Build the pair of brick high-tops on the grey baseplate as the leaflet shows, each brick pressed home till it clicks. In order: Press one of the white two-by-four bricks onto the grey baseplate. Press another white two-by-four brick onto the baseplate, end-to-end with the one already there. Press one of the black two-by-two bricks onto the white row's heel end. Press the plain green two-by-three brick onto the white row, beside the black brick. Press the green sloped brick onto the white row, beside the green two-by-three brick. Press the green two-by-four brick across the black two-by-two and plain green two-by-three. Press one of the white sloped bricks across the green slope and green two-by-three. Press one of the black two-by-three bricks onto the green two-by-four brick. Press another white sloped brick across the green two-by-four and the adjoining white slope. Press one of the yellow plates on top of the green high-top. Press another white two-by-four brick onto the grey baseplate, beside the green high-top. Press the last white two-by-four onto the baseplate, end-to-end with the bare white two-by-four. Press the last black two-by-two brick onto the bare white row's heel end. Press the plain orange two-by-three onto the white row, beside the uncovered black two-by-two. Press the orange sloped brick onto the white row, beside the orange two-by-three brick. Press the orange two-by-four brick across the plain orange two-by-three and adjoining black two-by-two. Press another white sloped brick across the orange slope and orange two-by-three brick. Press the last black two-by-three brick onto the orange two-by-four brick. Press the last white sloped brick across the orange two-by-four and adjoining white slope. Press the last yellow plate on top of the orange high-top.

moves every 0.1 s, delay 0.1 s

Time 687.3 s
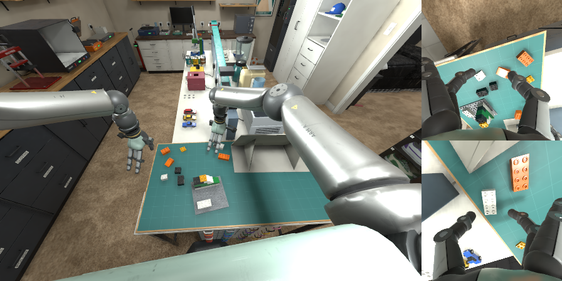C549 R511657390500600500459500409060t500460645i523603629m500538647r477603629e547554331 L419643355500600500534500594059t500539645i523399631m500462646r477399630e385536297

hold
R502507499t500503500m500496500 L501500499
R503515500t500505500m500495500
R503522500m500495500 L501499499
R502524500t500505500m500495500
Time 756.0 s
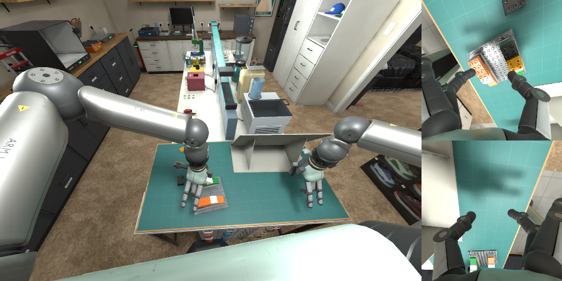C549 R593645317500600500520500402060t500461645i523602629m500538646r477602629e638552264 L483643315497600495542506590059t500539645i523399630m500462646r477399631e420535314

L468505520502536499500
L468511519502535499500
L468517519502535499500
L472527517501531498500
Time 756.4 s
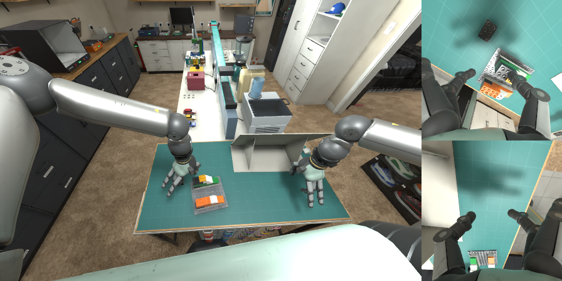C549 R593644317500600501520500402060t500461645i523602629m500538646r477602629e638552264 L470645324497600499583503555059t500539645i523398629m500462646r477398629e412530311

L477534514501525498500
L482532510501519499500
L487523507501514500500e493521501
L492514503501509500500
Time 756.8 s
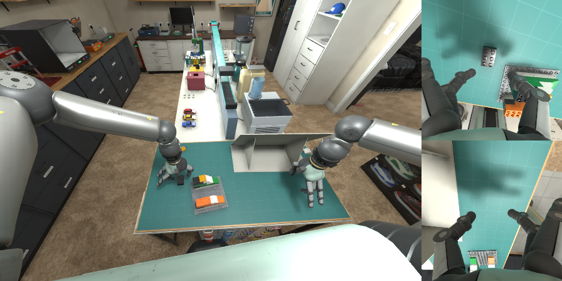C549 R593644317500600500520500402060t500461645i523602629m500538646r477602629e638552264 L460658331500600500598500519059t500539645i523398629m500462646r477398629e408537310

L496506500
L498501500500501500500
L499500499
hold
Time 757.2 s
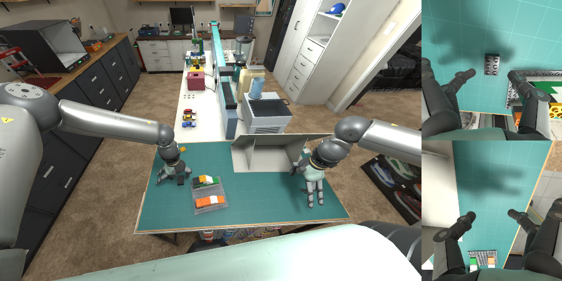C549 R593645317500600500520500402060t500461645i523602629m500538646r477602629e638552264 L458662333500600500599500511059t500539645i523398629m500462646r477398629e406541310

hold
hold
L499504499t500497500m500503500e497507500
L499509500t500495500m500505500e496515500
L499513500e496520500
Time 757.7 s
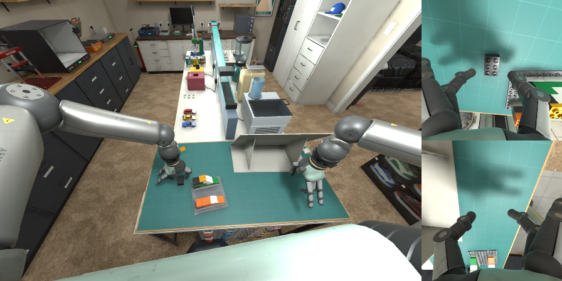C549 R593645317500600500520500402060t500461645i523602629m500538646r477602629e638552264 L458664333500600500599500511059t500539645i523398629m500463646r477398629e405543310

L499514500t500495500m500505500e497522500
L499511500t500495500m500505500e498518500
L499508499t500495500m500505500e499512499
Lt500495500m500505500e499506499
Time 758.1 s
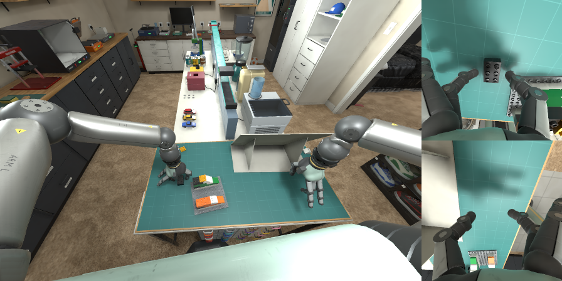C549 R593644317500600500520500402060t500461645i523602629m500538646r477602629e638552264 L458669333500600500599500511048t500534645i523398629m500468646r477398629e404551310

Re499500502 Lt500495500m500505500
L499500499t500495500m500505500
Lt500495500m500505500
Lt500495500m500505500
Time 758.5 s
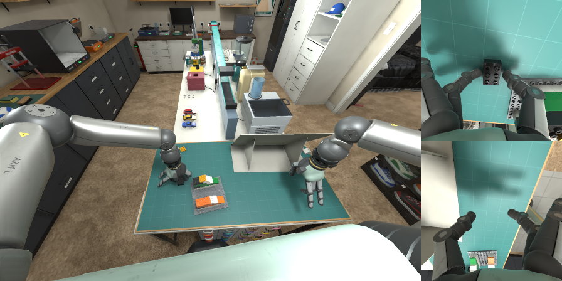C549 R593644317500600500520500402060t500461645i523602629m500538646r477602629e638552264 L458670333500600500599500511037t500529645i523398629m500474646r477398629e404553310

Lt500495500m500504500
Lt500495500m500504500
L499498498t500499500m500501500
L500490497500498499500t500488496i500502502m500519493r500501501
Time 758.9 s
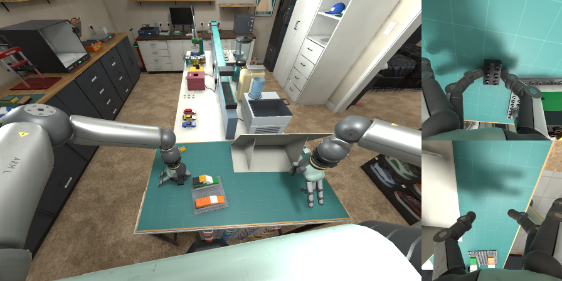C549 R593644317500600500520500402060t500461645i523602629m500538646r477602629e638552264 L458670333500600500599500511029t500524645i523398629m500478647r477398629e403553310

L503480496500495499500t500477490i500506505m500535482r500503503
L509468489500484500500t500469485m500545473r500505504
L516459480500473500500i500506505m500543474r500506505
L521456476500466500500t500470485i500506505m500543474r500506505e502481500
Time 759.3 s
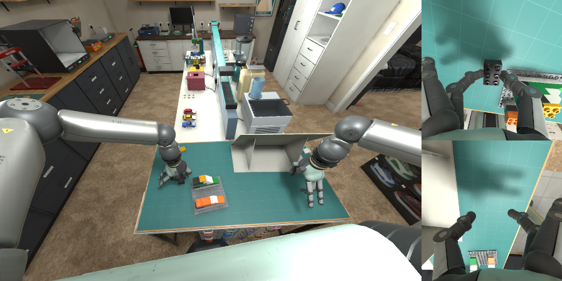C549 R593644317500600500520500402060t500461645i523602629m500538646r477602629e638552264 L461659330500600500596500528025t500522644i523403634m500480646r477401632e402549309

L523459474500463500500i500507505r500506505e511477503
L524472473499461500500i500507505r500507505e515486505
L525486473499459500500r500507504e516499507
L523499473499459500500i500505503r500507504e518511508
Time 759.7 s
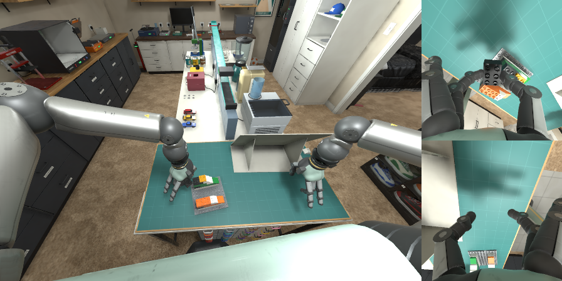C549 R593645317500600500520500402060t500461645i523602629m500538646r477602629e638552264 L471645319500600501566500575024t500522644i523410639m500480646r477408637e404541310

L524504473499460500500r500507504e524507509
L524509474500461500500i500504502r500507504e527502510
L521509476500464500500i500504502r500506503e525506508
L518508479500470499500i500504502r500506503
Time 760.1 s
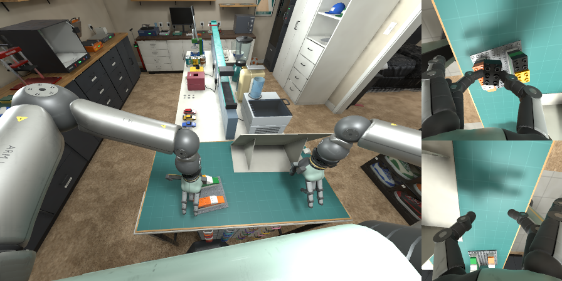C549 R593645317500600500520500402060t500461645i523602629m500538646r477602629e638552264 L481648307500600500511500599024t500522644i523415642m500480646r477416642e415544313

L513508484499478499500i500504502r500505503
L507505491500487500500
L502502495500494500500
Li500503501
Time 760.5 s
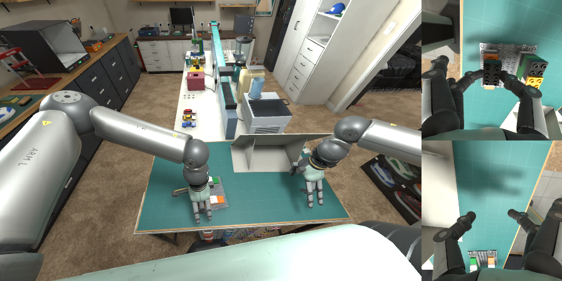C549 R593645317500600500520500402060t500461645i523602629m500538646r477602629e638552264 L486650302500600500483500598024t500522644i523419644m500480646r477421645e421548315

L499499499500499500500
hold
hold
hold
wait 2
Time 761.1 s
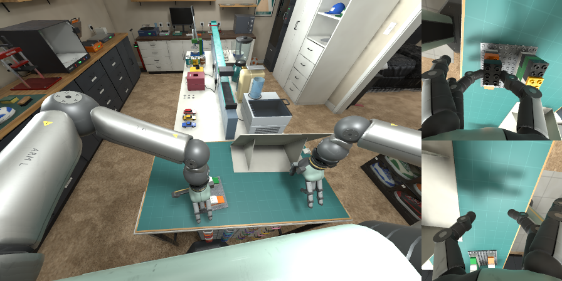C549 R593645317500600500520500402060t500461645i523602629m500538646r477602629e638552264 L486650302500600500481500598024t500522644i523422645m500480646r477422645e421548315

L499504498499500500500
L499508497498500500500
L499508498
L499505499
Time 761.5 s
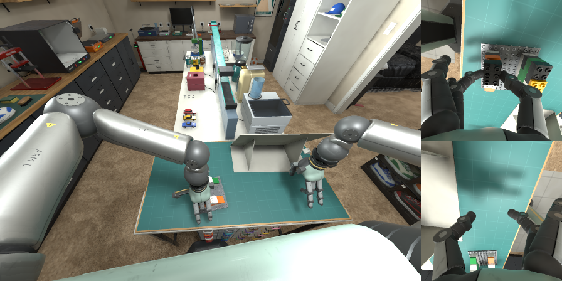C549 R593645317500600500520500402060t500461645i523602629m500538646r477602629e638552264 L486653301499600498481502598024t500522644i523422645m500480646r477422645e421550315

L499502500
hold
L500500499
L501500498
L501500497
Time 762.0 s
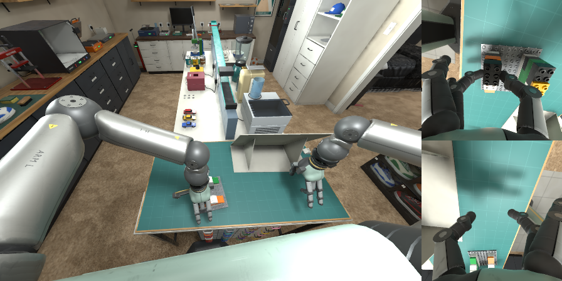C549 R593645317500600500520500402060t500461645i523602629m500538646r477602629e638552264 L486654302499600498481502598024t500522644i523422645m500480646r477422645e422551315

L499500497
L497500498
L497501499
L498504499
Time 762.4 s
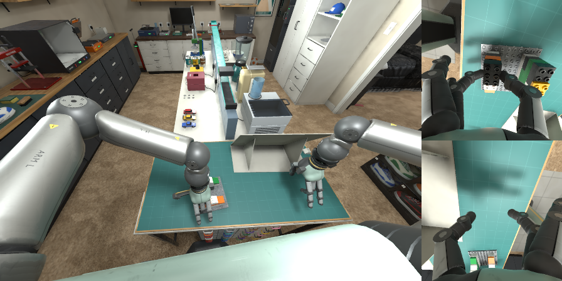C549 R593645317500600500520500402060t500461645i523602629m500538646r477602629e638552264 L486654301500600498481502598024t500522644i523422645m500480646r477422645e422551315

L499507500
L499509500
L499511499
L499509499
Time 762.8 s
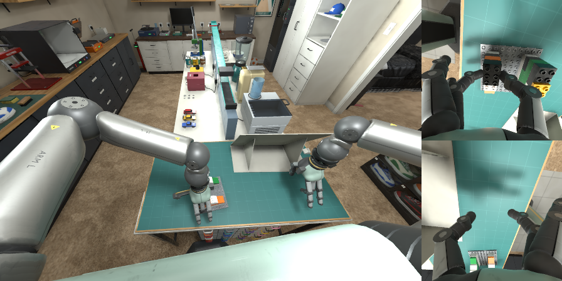C549 R593645318500600501520501402060t500461645i523602629m500538646r477602629e638552265 L486655302500600498481502598024t500521643i523422645m500479645r477422645e422552316

L499509499
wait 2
L499506499t500485495m500525491
L499503499t500501500m500501500
L499502498m500501500
L499501498t500501500m500501500
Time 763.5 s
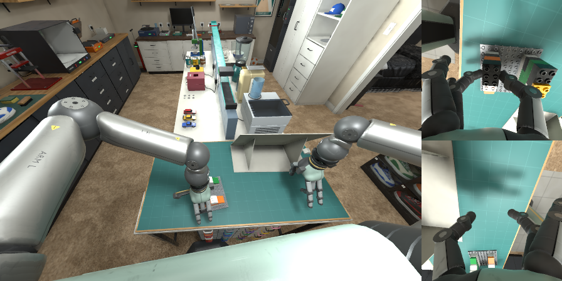C549 R593645318500600500520500402060t500461645i523602629m500538646r477602629e638552265 L486655302500600498481502598026t500521643i523422645m500478646r477422645e422552316

Lm500501500
L499499498t500501500m500501500
L499498498t500505500i500498499m500496500r500498499
L500496499t500511501i500488493m500490500r500487493
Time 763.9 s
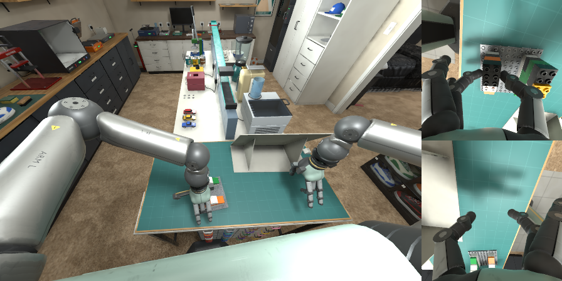C549 R593645317500600500520500402060t500461645i523602629m500538646r477602629e638552264 L486655301500600498481502598029t500523643i523422645m500476646r477422645e422552315

L499490499t500517501i500484491m500486500r500482489
L499482499t500514501i500484490r500482488e499483500
L499475499t500508501i500486490r500487491e503471499
L500473498i500491493r500491493e504467498
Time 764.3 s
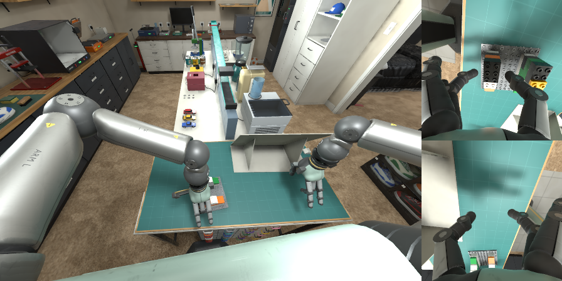C549 R593645317500600500520500402060t500461645i523602629m500538646r477602629e638552264 L486651301500600498481502598053t500536644i523408637m500465646r477407637e421548315

L500480498i500494495
L499489499i500497497r500498498
L498495499m500499501r500497497
hold
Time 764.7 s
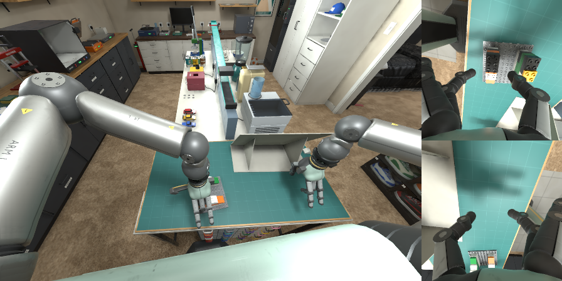C549 R593644317500600500520500402060t500461645i523602629m500538646r477602629e637552264 L486642301500600498481502598059t500539645i523399630m500463646r477400632e421538315

hold
Li500499500
R500499497
R500498493
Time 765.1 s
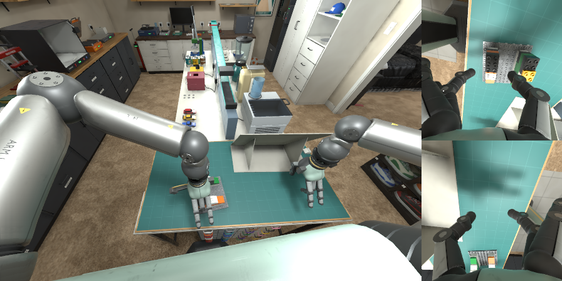C549 R593644317500600500520500402060t500461645i523602629m500538646r477602629e638552264 L486642301500600498481502598060t500539645i523398629m500461647r477400632e422538314

R500498487
R501498480
R503498474e505505477
R503499474e505502476
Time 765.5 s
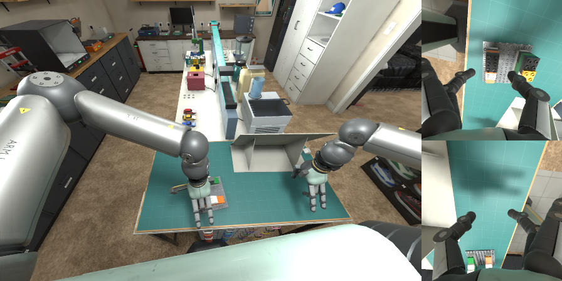C549 R593644312500600500520500402060t500461645i523602629m500538646r477602629e639554259 L486642301500600498481502598060t500539645i523397629m500461647r477400631e422538314

R503501477e503500480
R502501485e502499488
R500500492e501497495
Re500499499
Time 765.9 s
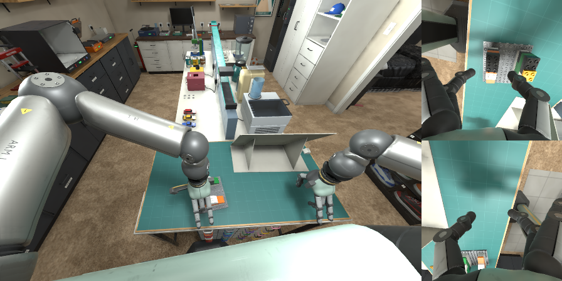C549 R595645304500600501520501402060t500461645i523602629m500538646r477602629e640555250 L486642302499600498481502598060t500539645i523397629m500461647r477400631e421539315

hold
hold
hold
B500500501
B499493505
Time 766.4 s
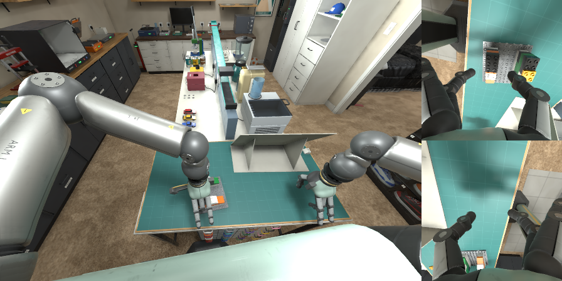C549 R595645303500600500520500402060t500461645i523602629m500538646r477602629e640555249 L486642301500600498481502598060t500539645i523397629m500461647r477400631e422539314

B497480511
B495466518
B494457523
L506499499 B494452525
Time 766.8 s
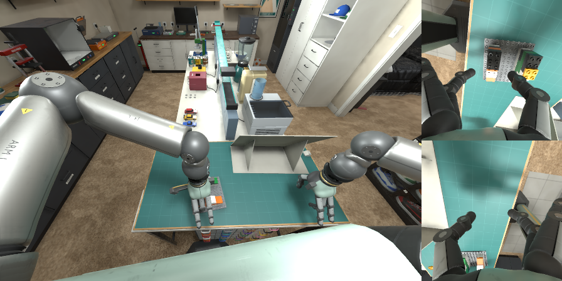C549 R596644303501600501520500402060t500461645i523602629m500538646r477602629e643555249 L487642301500600498481502598060t500539645i523397629m500461647r477400631e425539315

B494455524
B495462521
B496472516
B498486508
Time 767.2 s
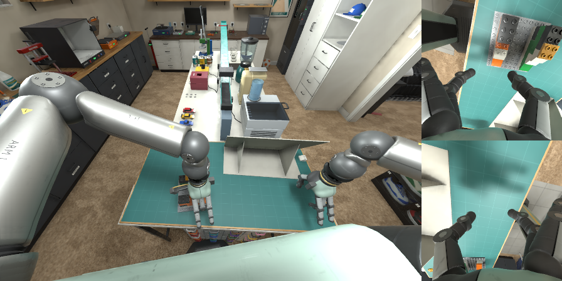C549 R594645303499600500520500402060t500461645i523602629m500538646r477602629e637555250 L485642302499600498481502598060t500539645i523397629m500461647r477400631e419538315

hold
hold
hold
hold
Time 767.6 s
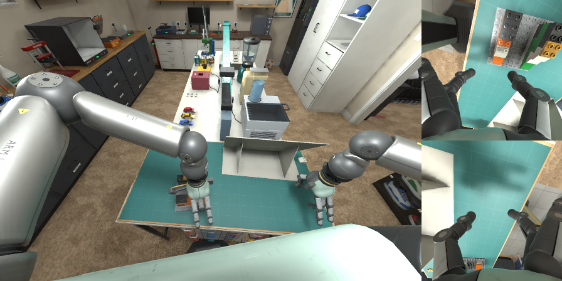C549 R594645303500600500521500402060t500461645i523602629m500538646r477602629e640554250 L486642301500600498481502598060t500539645i523397629m500461647r477400631e421538314

hold
hold
hold
R497498498500500500500
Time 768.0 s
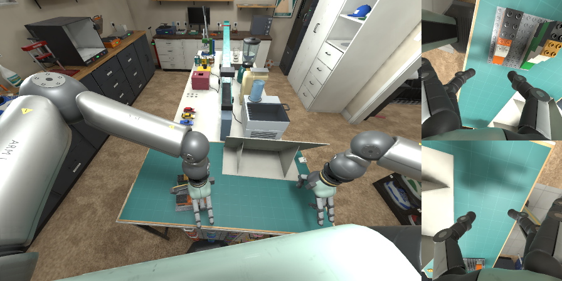C549 R595645303500600500520500402060t500461645i523602629m500538646r477602629e639555249 L486642301499600498481502598060t500539645i523397629m500461647r477400631e421538315

hold
hold
R503499498501505499500 L494498501
R508498498502511499500 L486497505
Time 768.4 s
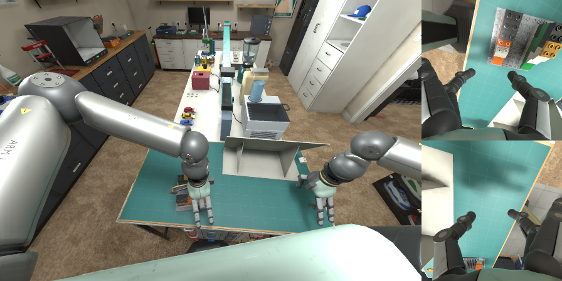C549 R595645302500600500520500402060t500461645i523602629m500538646r477602629e640555249 L486642301500600498481502598060t500539645i523397629m500461647r477400631e422538315

R513497496503520498500e501494488 L473496511
R518496495503530497500 L461495516
R522495494503536498500 L453495519
R525495494503539498500 L449496521501500500500
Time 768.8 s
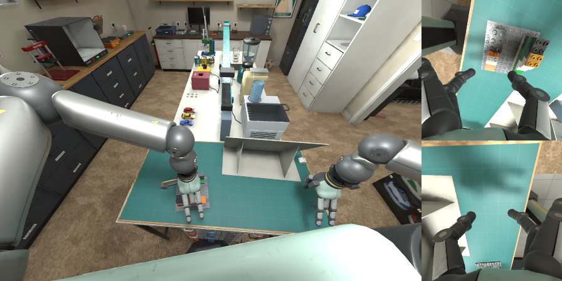C549 R600645301503600503490504401060t500461645i523602629m500538646r477602629e639554243 L475641307499600498481502598060t500539645i523397629m500461647r477400631e409537311

R527496494502541498500 L449496522
R527496495502540499500 L450497522
R527496496501539501500e498458498 L450498522e466496476
R528496495499540502500e498454502 L448499522e470496476
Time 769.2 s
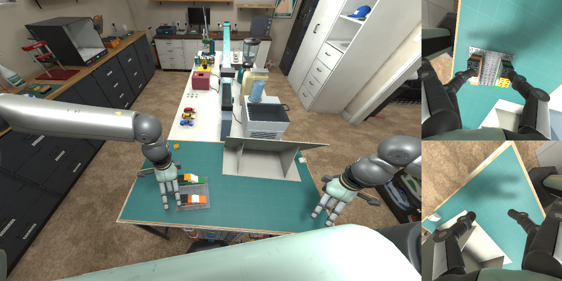C549 R611643300507600504441507420060t500461645i523602629m500538646r477602629e640553235 L457640316500600499481501598060t500539645i523397629m500461647r477400631e390535302

R531495495498547504500 L448501522501500500500e473499477
R533494497498550505500 L448502522e476502479
R530496497497543505500e499489499 L449503521e480502481
R528498498497539506500e499493502 L450504521e484502484
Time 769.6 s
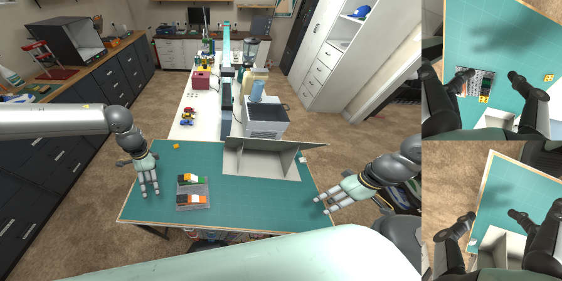C549 R625641297502600498403501476060t500461645i523602629m500538646r477602629e639540233 L432640328500600499481501598060t500539645i523397629m500461647r477400631e377534292

R528498502496539507500 L451505521e487504487
R525498506496539509500e501499510 L454505520501500500500e492503491
R520498512496539510500 L460505517
R515498518496538510500 L469504512
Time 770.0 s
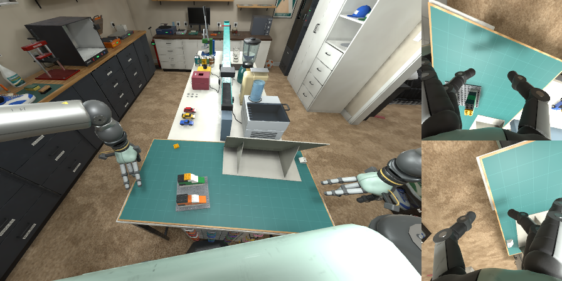C549 R636640298490599496405492529060t500461645i523602629m500538646r477602629e639538235 L413642337500600499481501598060t500539645i523397629m500461647r477400631e371536286

R509498523496538510500 L480503507
R503499525495538511500 L490502503
R499500525496537511500 L496500500
R498500525496538511500
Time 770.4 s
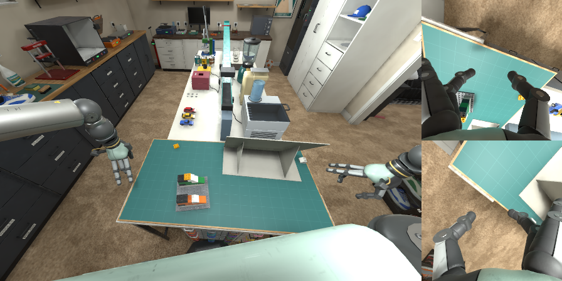C549 R641640308470595502446481582060t500461645i523602629m500538646r477602629e640542242 L401644342500600499481501598060t500539645i523397629m500461647r477400631e370537285

R496499528497538512500
R494499532497537511500
R492500541496526507500
R490502552494511502500
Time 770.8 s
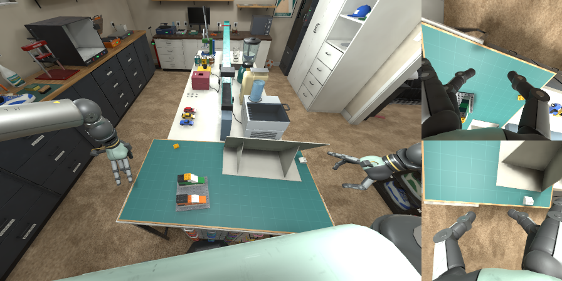C549 R640640322458589518503482598060t500461645i523602629m500538646r477602629e640546246 L401644342500600500481500598060t500539645i523397629m500461647r477400631e370537285

R490509556493503499500
R490519553493501498500e480526573
R491529543493500498500e471524572
R492537533494499499500e462523570
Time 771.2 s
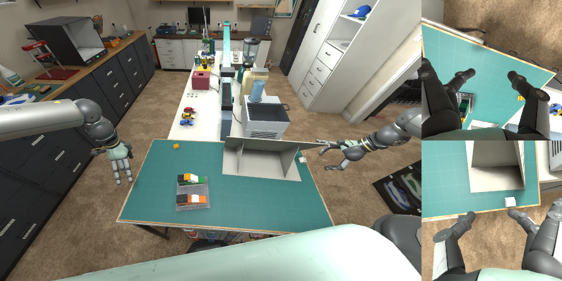C549 R637645345458590513514492599060t500461645i523602629m500538646r477602629e635556272 L401644343500600500481500598060t500539645i523397629m500461647r477400631e370537284

R495535524496499498500e460520559
R497527517498500498500e462519546
R498517510e470516533
R499508505500500499500e482510518
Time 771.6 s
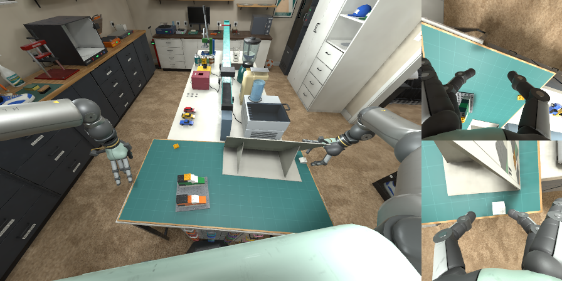C549 R635660357459591506513500599060t500461645i523602629m500538646r477602629e620565297 L401644342500600500481500598060t500539645i523397629m500461647r477400631e370536284

R500503501e491505509
R499500499500500499500
hold
hold
